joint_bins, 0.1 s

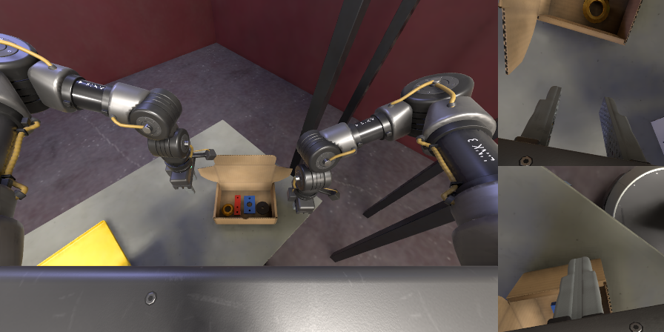R joints 85 21 -118 123 -67 -20 99, 365 -168 144, 2 -1 -100, -100 -1 -2, 0. L joints 96 27 -113 124 -70 -7 -82, 406 188 227, 1 0 -100, -100 -4 -1, 40. Torso joints 880. Base. Head 0 56. Camera 111 0 765, 57 0 -83, 0 -100 0

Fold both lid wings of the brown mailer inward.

128 127 128 133 127 125 133 1 129 128 128 134 127 126 133 94 128 128 128 128 128 128
